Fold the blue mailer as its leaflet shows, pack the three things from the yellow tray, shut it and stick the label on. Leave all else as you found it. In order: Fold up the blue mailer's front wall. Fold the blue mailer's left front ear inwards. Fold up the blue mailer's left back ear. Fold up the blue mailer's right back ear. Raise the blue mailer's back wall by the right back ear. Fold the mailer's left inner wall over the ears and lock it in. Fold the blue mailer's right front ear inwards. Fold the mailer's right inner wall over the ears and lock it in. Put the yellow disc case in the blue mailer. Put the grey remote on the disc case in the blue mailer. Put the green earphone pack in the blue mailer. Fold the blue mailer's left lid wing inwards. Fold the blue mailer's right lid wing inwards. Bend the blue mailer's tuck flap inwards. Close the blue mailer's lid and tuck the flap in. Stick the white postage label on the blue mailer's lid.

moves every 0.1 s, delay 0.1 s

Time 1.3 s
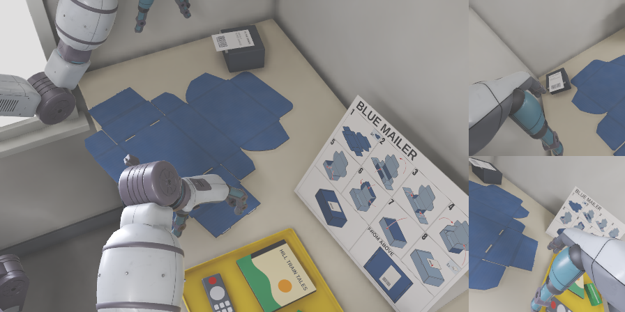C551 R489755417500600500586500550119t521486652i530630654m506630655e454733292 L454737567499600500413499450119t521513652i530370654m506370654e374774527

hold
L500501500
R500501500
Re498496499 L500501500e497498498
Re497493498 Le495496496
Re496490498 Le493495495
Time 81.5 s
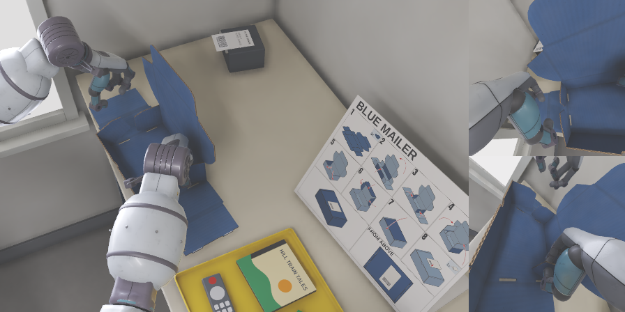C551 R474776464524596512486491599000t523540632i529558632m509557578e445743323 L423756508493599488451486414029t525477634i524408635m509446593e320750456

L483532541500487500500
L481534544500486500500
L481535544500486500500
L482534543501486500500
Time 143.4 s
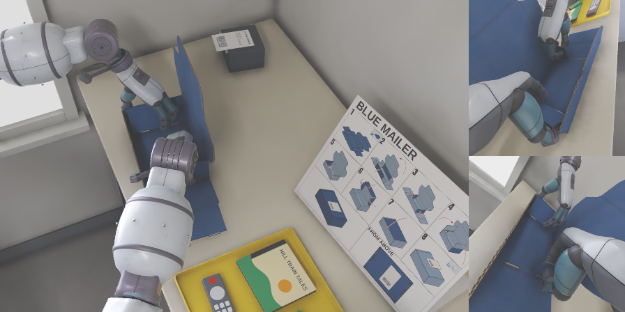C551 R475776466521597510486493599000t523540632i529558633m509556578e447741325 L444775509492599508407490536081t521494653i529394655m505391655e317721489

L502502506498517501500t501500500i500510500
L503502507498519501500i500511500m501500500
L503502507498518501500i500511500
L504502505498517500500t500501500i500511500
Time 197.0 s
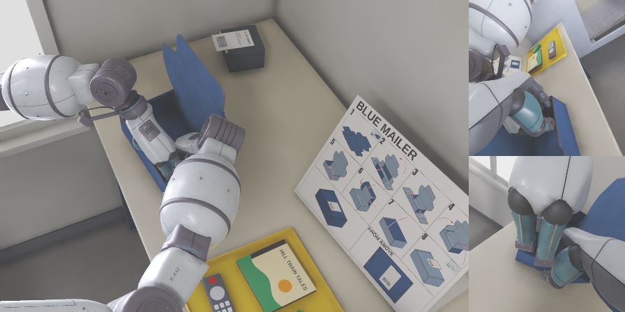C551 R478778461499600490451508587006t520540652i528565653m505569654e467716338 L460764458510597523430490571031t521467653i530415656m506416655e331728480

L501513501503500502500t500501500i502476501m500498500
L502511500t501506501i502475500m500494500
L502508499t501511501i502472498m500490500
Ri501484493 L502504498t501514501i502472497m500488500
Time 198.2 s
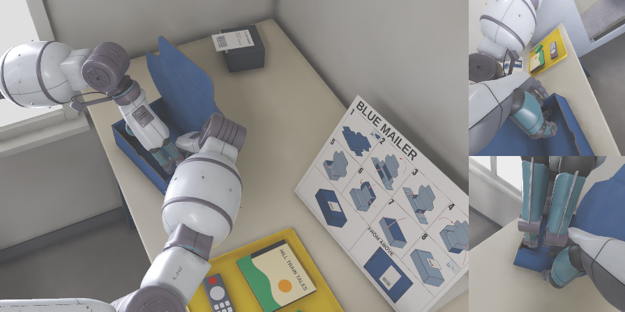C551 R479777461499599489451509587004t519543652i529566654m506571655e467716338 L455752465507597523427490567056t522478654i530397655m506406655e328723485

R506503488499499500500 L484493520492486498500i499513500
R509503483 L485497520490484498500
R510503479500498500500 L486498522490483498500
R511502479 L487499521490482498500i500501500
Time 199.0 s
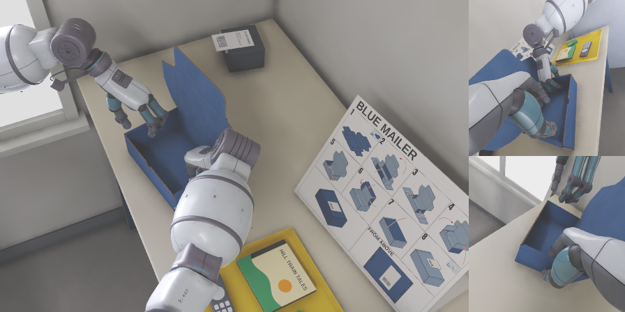C551 R485778450499599489448509585004t520543652i528566654m506569655e469716329 L444749480509600500404509528051t522478654i530407655m506407655e307725485

R500502499 L486499521490483498500
L486499521490483498500
L486499520490483497500
L486499519491483497500
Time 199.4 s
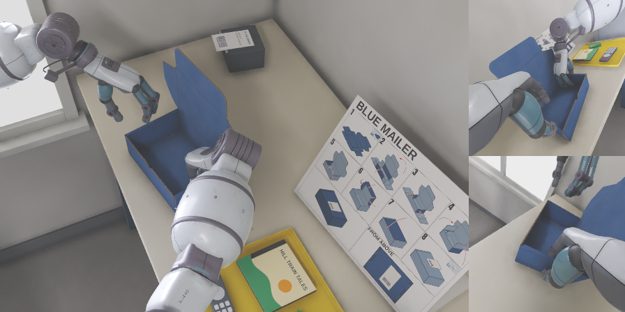C551 R485778450499599489448509585004t520543652i528566654m506569655e469716329 L439748488514598488401514502051t522478654i530407655m506407655e297727483

L487499518492484498500
L491500513493488499500
L495501509495493499500
L498501505498497499500
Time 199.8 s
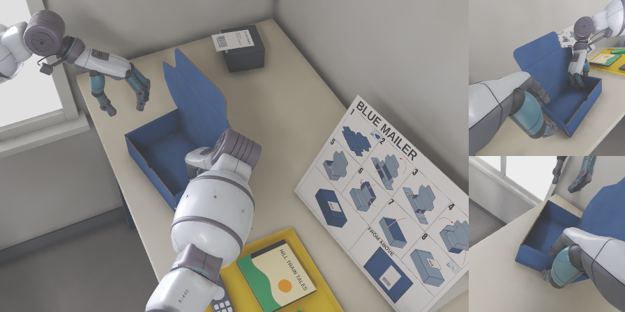C551 R485778449499599489448509585004t520543652i528566654m506569655e469716329 L435747493519596481403516484051t522478654i530407655m506407655e291728481

Rt506526490i501482492
hold
hold
Rt503513496i500491497m500495498 L499500500500497500500
Rt499500500i499500500m500499500 L498500501500495500500
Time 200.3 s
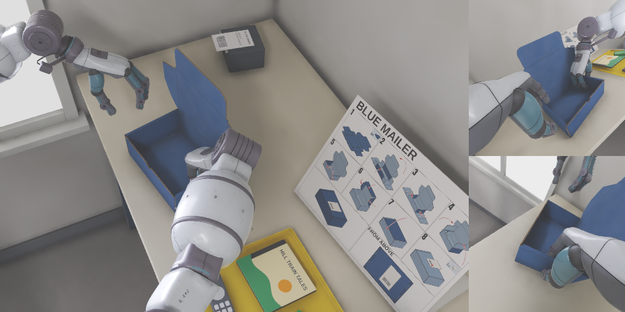C551 R485778450499599489448509585004t521543652i529566654m506569655e469716329 L435747494520596481403517481051t522478654i530407655m506407655e291728481

R500500499i499501500m500501500 L497501501500491499500
R500498499t500500499 L496501502500487499500
R500490499t501500500i500501500m500501500 L495502502499484498500
R500480500t501499500m500501500e507490497 L495500503499482498500
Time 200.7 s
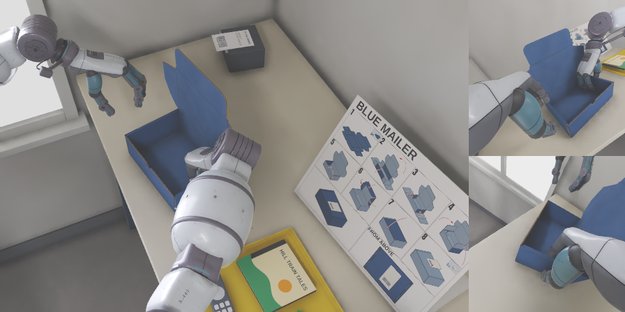C551 R485776449499599489448509585008t520541652i528568654m506571655e470715328 L434747495525596484408518465051t522478654i530407655m506407655e288732478

R501468500t501496500i500505500m500505500 L495500502499482498500
R500462500t501491500i501513499m500510499 L495501502500484499500
R500462500t501489500i502516499m500513499 L497501501500489499500
R500467500t501488501i502515501m500513500 L498502501500493500500
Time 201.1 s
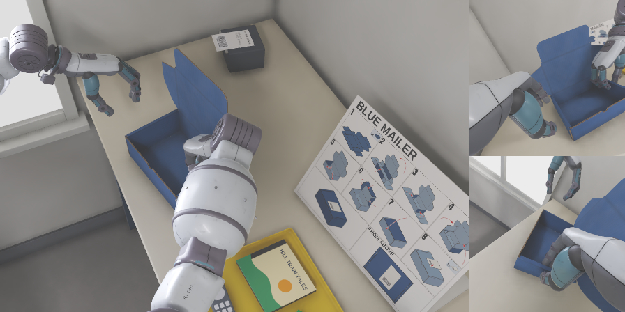C551 R485762449500599489448509585026t521533652i529579653m506580654e473710327 L432747496530595489418520446051t522478654i530407655m506407655e286737471

R500475501t500489501i501512501m500512500
R500484501t500489501i500511501m500511500
R500493500t500489500i500511500m500511500
Rt500488500i500511500m500511500
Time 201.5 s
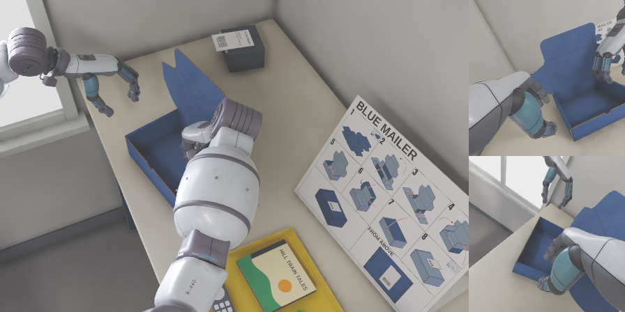C551 R485754449499599489448509585058t521518653i530596655m506596655e475707327 L432747496530595490420520444051t522478654i530407655m506407655e287738470

Rt500488500i500511500m500511500
R500500500t500488500i500511500m500511500
Rt500489500i500511500m500511500
Rt500489500i500511500m500511500
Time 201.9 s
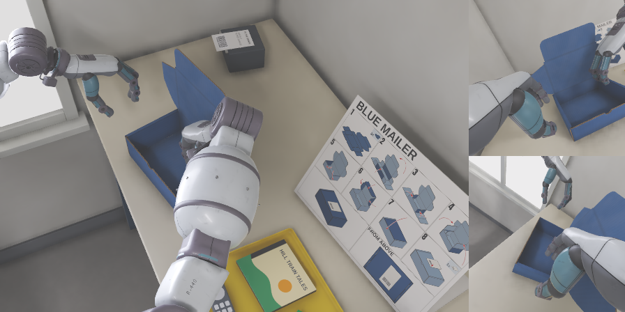C551 R485754449499599489448509585082t521505654i530608655m506608655e475707327 L432747496530595490420520444051t522478654i530407655m506407655e287738470

Rt500489500i500511500m500511500
R499499499t500489500i500511500m500511500
Rt501489499m500511500
Rt501492498i500507500m500511500
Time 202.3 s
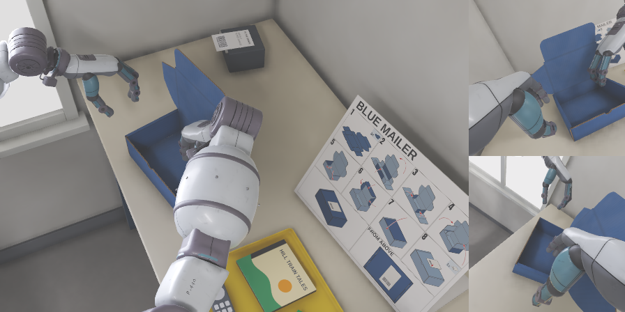C551 R485754449499599489448509585111t521491653i530622655m506622655e475707327 L432747496530595490420520444051t522478654i530407655m506407655e287738470

Ri500505500m500508500
Ri500506499 L500500500500499500500
hold
hold
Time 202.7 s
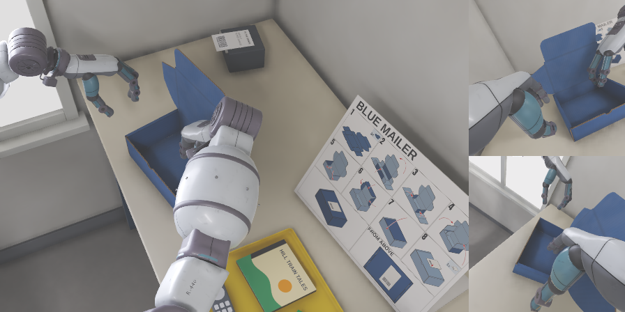C551 R485754449499599489448509585119t522487652i530629654m506630655e475707327 L432747496530595491420520443051t522478654i530407655m506407655e287738470

Re492513503
Re484525507
Re478531510
Re477529512
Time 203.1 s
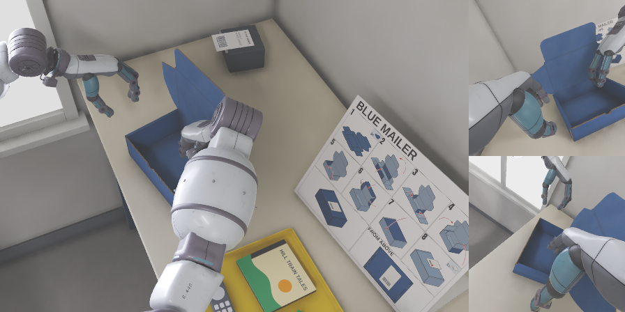C551 R485754449499599489448509585119t522486652i530630653m506630655e470715329 L432747496530595490420520443051t522478654i530407655m506407655e287738470

R501500500e475528514
R500501499e474527516
R500501499e474526517
Re473523519 L500500500
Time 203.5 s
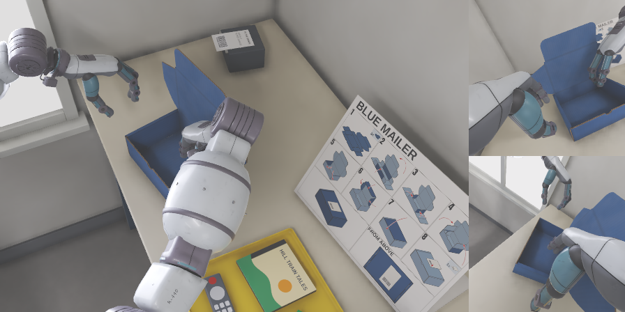C551 R485754449499599489448508585119t522486652i530630653m506630655e460726335 L432747496530595491420520443051t522478654i530407655m506407655e287738470

Re472522521
R500500500e472519523
R500501500e476515519
Re486508511
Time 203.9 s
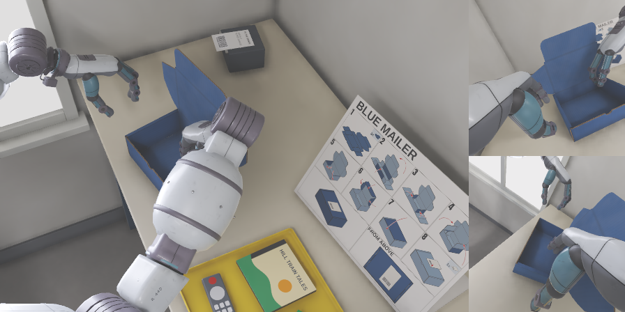C551 R485754449498599489448508585119t522486652i530630653m506630655e449734344 L432747496530595490420520443051t522478654i530407655m506407655e287738470

hold
hold
hold
hold
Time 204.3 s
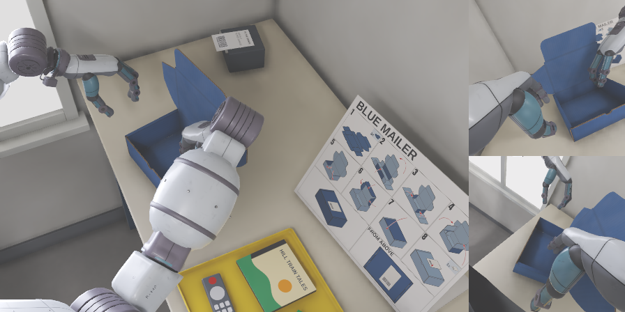C551 R485754449499599489448509585119t522486652i530630653m506630655e448734345 L432747496530595490420520443051t522478654i530407655m506407655e287738470

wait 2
R501500498 L501500498 B500501500
R502500495 L501500495 B501504500
R502500492 L502500492 B503508500
R502500491 L502501491 B504511499
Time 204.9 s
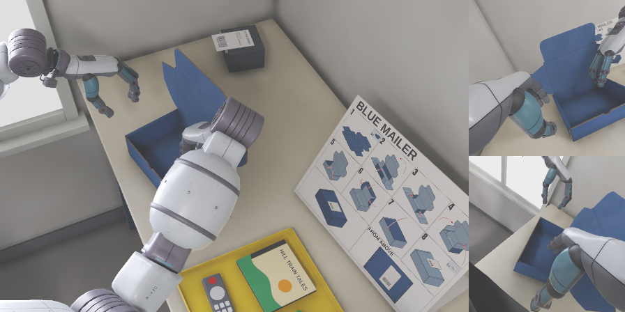C551 R485754448499599489447509585119t522486652i530630653m506630655e448734345 L432747495530595491420520443051t522478654i530407655m506407655e287739471

R503501491 L503501490 B505512499
R504501489 L503501489 B505513499
R504500487 L504500487 B505513499
R504499488 L504500488 B504512499
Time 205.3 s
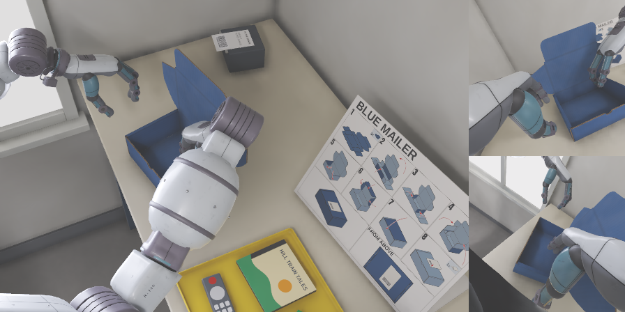C551 R485754449499599489448509585119t522486652i530630653m506630655e447735346 L432747496530595490420520443051t522478654i530407655m506407655e287741475

R503500491 L503500490 B503510500
R502500494 L501500494 B502507500
L500500497
R500500498
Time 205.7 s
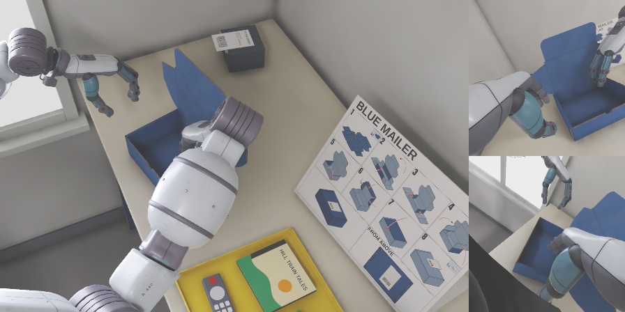C551 R485754449499599489448509585119t522486652i530630653m506630655e446736347 L432748497530595490420520444051t522478654i530407655m506407655e287742477

L501499498
hold
hold
hold
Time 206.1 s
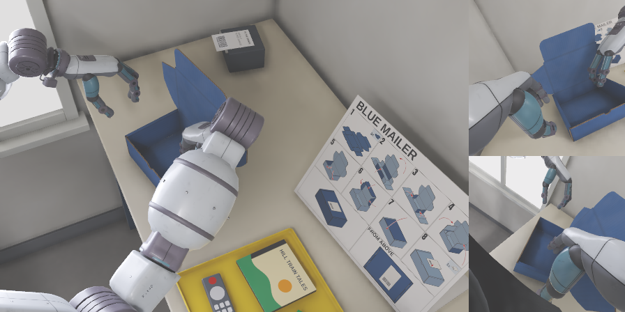C551 R485754449499599489448509585119t522486652i530630653m506630655e446736347 L432747496530595490420520444051t522478654i530407655m506407655e287742477

hold
hold
hold
hold
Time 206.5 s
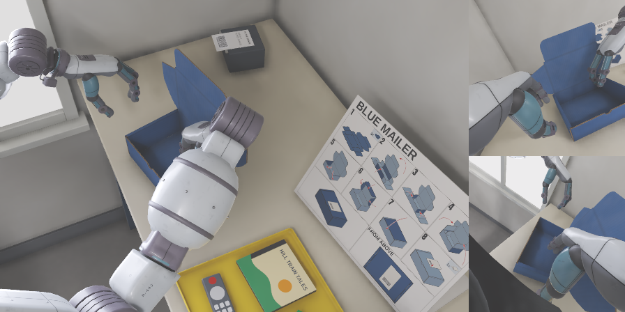C551 R485754449499599489448509585119t522486652i530630653m506630655e446736347 L432747496530595490420520444051t522478654i530407655m506407655e287742477

hold
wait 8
R504500495
R509499488501500500500
R516499478502501499500
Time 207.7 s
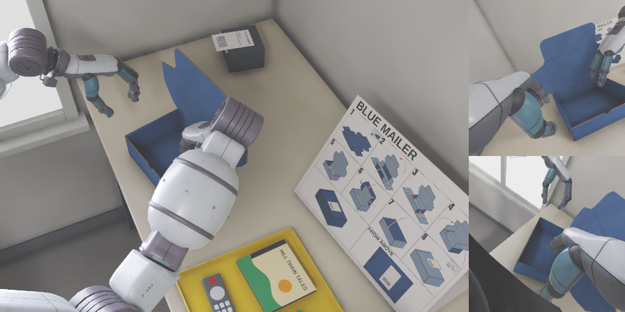C551 R486754447499599489448509585119t522486652i530630653m506630655e447736345 L432747496530595490420520444051t522478654i530407655m506407655e287742477

R522498470502502499500
R529498462502502499500
R533497456503502499500
R535499453503502498500
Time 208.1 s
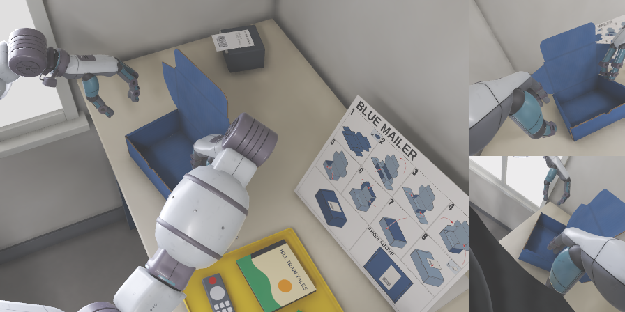C551 R495753435500600492450507586119t522486652i530630653m506630655e450736334 L432747496530595490420520444051t522478654i530407655m506407655e287742477

R534502453503502498500
R535505454503502498500e504499469
R533511455503501499500e502500471
R533516456503501499500e501500472
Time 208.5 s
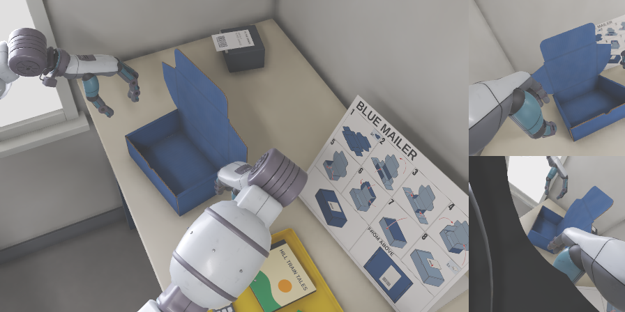C551 R509754416502600497452504588119t522486652i530630653m506630655e451736320 L432747496530595490420520444051t522478654i530407655m506407655e287742477

R532519457503502498500
R529519461
R525515467502502499500
R518511476501501499500
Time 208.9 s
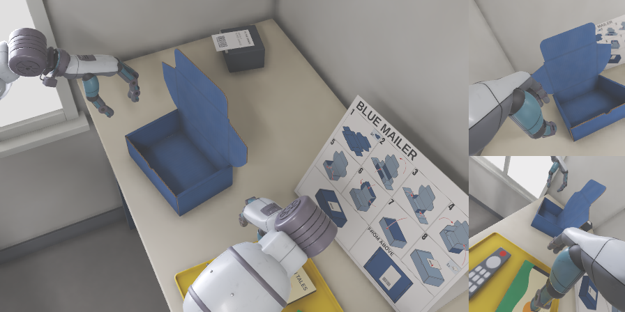C551 R523762398504600502454500589119t522486652i530630653m506630655e452735310 L432747496530595490420520444051t522478654i530407655m506407655e287742477

R511508485
R505504494500500499500
R502501498
hold
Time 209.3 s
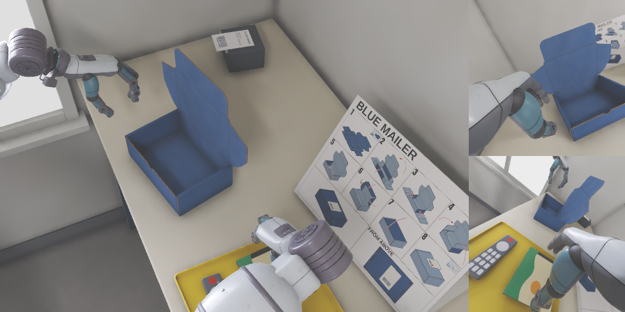C551 R526764394504600502455500589119t522486652i530630653m506630655e452735308 L432747496530595490420520444051t522478654i530407655m506407655e287742477

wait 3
Rt500499500i500501500
Rt500492497i500509496m500505497
Rt499483492i500518490m500515491
Rt501475484i500524483m500519487
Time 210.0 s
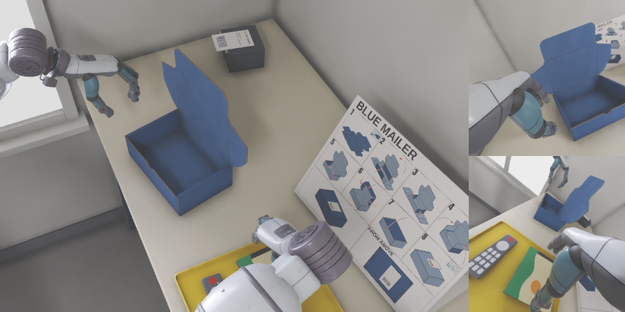C551 R526764394505600502455500589119t522479649i530635651m506635652e452735308 L432747496530595490420520444051t522478654i530407655m506407655e287742477

Rt500478483i500524481m500526480
Rt498485486i500515485m500517485
Rt499493492i500508490
Rm500503497
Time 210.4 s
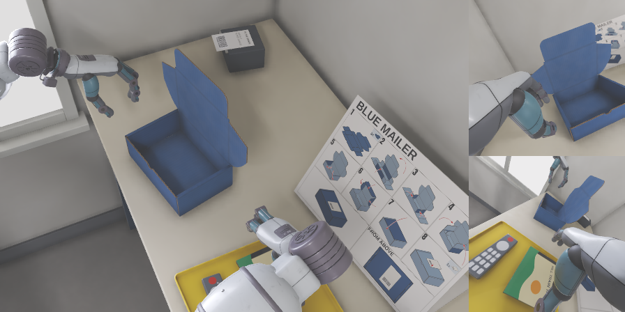C551 R526764394505600502455500589119t521456632i530658633m505659633e452735308 L432747496530595490420520444051t522478654i530407655m506407655e287742477

Ri500501498
R499502499t500504502i500495505m500497503
R498505498500500501500t500507506i500491509m500493507
R496510497499500502500t500510510i500488511m500490510
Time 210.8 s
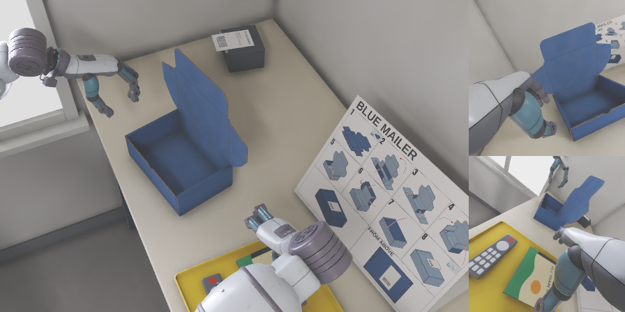C551 R526765394505600502455500589119t521457631i530657633m505658633e451735308 L432747496530595490420520444051t522478654i530407655m506407655e287742477

R494515496499500502500t500511510i500489510m500489510
R492520496499500502500t500510507i500494504m500494504
R493524496499500502500t500502501i500496503m500494504
R494523497499500502500m500497502
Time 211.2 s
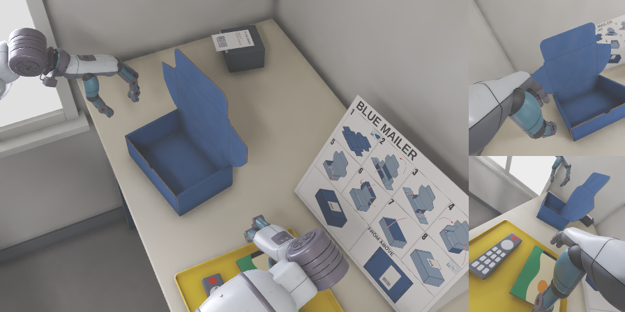C551 R523773392501600501455500589119t521470642i530645644m506647643e449737306 L432747496530595490420520444051t522478654i530407655m506407655e287742477

R497519498t500498499i500499501
R499515499t500501500
R500510500
R500506500t500502501
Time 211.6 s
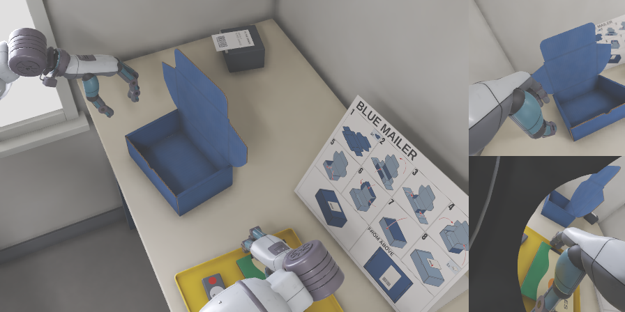C551 R522779392500600500455500589119t521470642i530644645m506645645e448738306 L432747496530595490420520444051t522478654i530407655m506407655e287742477

Rt500500501i500499500m500499500
Rt500501501i501500500m501500500
Ri500501500m501500500
Rt500501500i500501500m500501500
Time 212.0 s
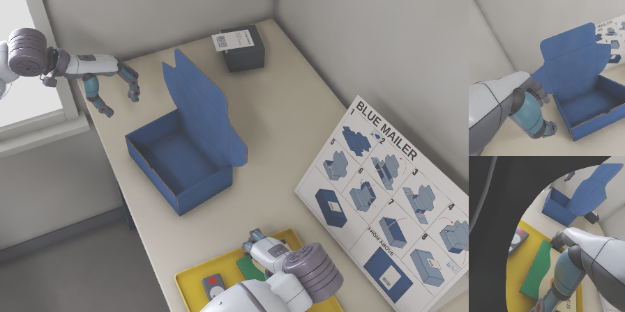C551 R522780392500600500455500589119t521471643i530645645m506645645e448738306 L432747496530595490420520444051t522478654i530407655m506407655e287742477

Rt500502501i500498501m500499501
Rt500505503i500494503m499495503
Ri500494504m500495504
Rm500495503
Rt500502501i500496503m500495503
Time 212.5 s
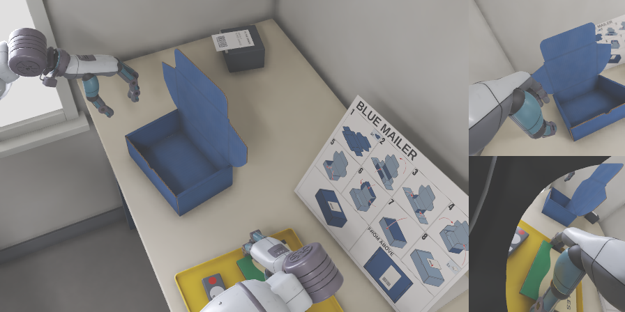C551 R522780392500600500455500589119t521476646i530640648m506640649e448738306 L432747496530595490420520444051t522478654i530407655m506407655e287742477

Ri500499500m500495503
Rt500497498m500495503
R500501500t500500499i500497501m500500499
Rt500505502i500494503m500500499
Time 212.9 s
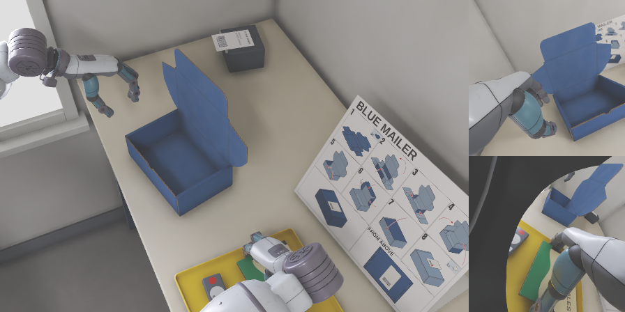C551 R522780392500600500455500589119t521474645i530638648m506636651e448738306 L432747496530595490420520444051t522478654i530407655m506407655e287742477

Rt500511504i500492503m500499499
Rt500510504m500497501
Rt500509503i500491503m500496501
R499500501
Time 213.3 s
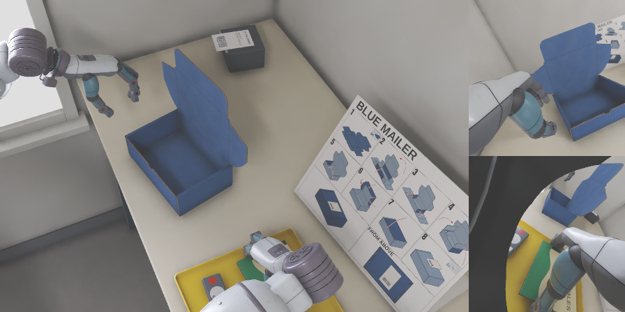C551 R522780392500600500455500589119t521478647i530637649m506637650e448738306 L432747496530595490420520444051t522478654i530407655m506407655e287742477

hold
R499501501
hold
R499500501
R499498501
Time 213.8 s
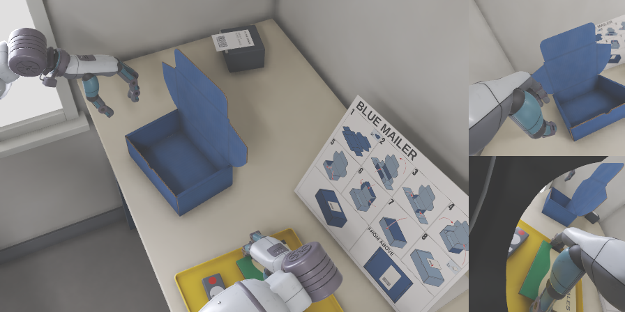C551 R522780392500600500455500589119t522479647i530637649m506637650e448738307 L432747496530595490420520444051t522478654i530407655m506407655e287742477

R499495501
R499489502
R497483505
R490479512500499500500
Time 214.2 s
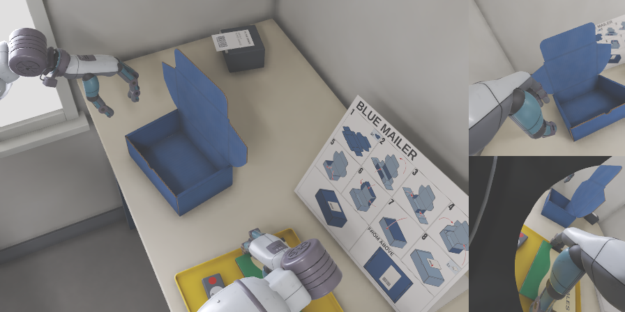C551 R521776393500600500455500589119t522479647i530638649m506637650e448738307 L432747496530595490420520444051t522478654i530407655m506407655e287742477

R482478519e498503510
R474478529500498501500t498506501m500495501
R468479535500497501500
R465480540500497500500
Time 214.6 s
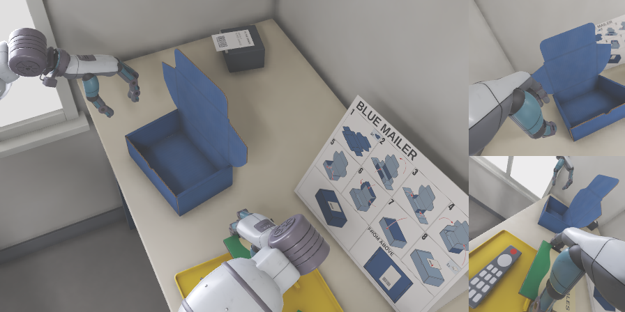C551 R510766406500600500452500588119t522479647i530638649m506637650e447740312 L432747496530595490420520444051t522478654i530407655m506407655e287742477

R463481541500497500500
R463481541500497500500
R463480541501497501500e494505527
R463480541501497501500e493504529
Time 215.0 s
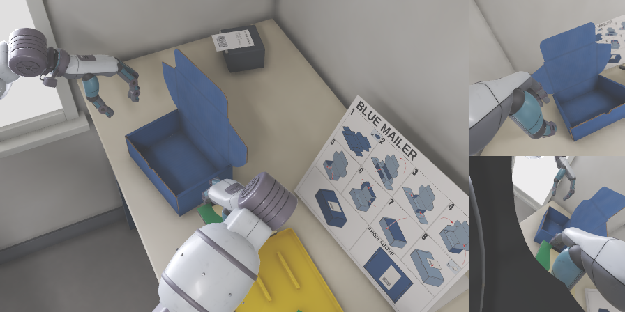C551 R495758422500600500449500586119t521479647i530638649m506637650e445742321 L432747496530595490420520444051t522478654i530407655m506407655e287742477

R463481541500497501500e493503530
R463482542500497500500e494501531
R464485542501497500500e494501531
R466492543501496501500e492501532
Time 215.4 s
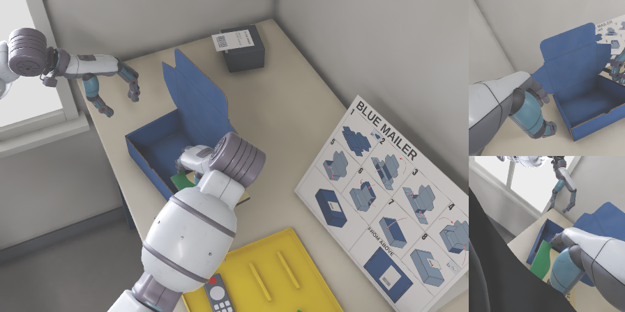C551 R480752439500600500445500583119t521479647i530638649m506637650e442742333 L432747496530595490420520444051t522478654i530407655m506407655e287742477

R469500544
R471508547500497500500e496497528
R472515547500497500500e503492521
R476516543501497500500e509488514
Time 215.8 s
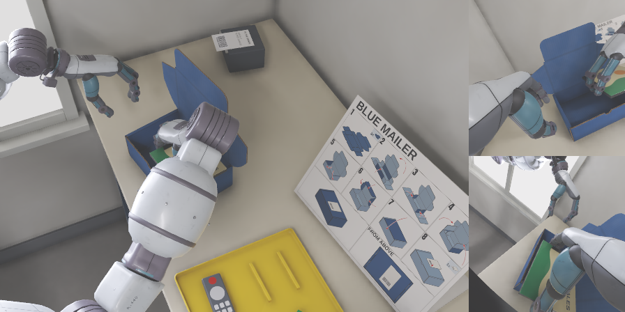C551 R469755456500600499442501581119t521479647i530638649m506637650e441741345 L432747496530595490420520444051t522478654i530407655m506407655e287742477

R480515537501497500500e508489513
R486512527e508491508
R490509518e509492503
R496503508e508494498
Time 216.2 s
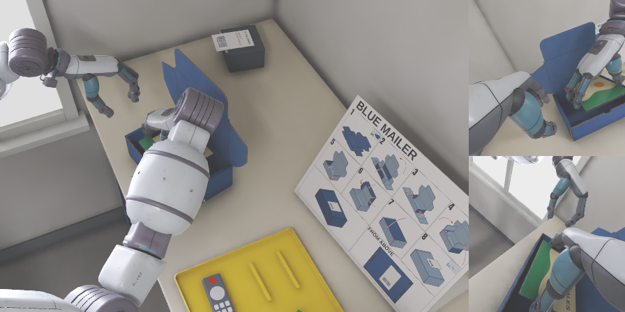C551 R463760468500600499439501580119t521479647i530638649m506637650e445736349 L432747496530595490420520444051t522478654i530407655m506407655e287742477

Re503497497
R500501499
R501500500501500500500
hold
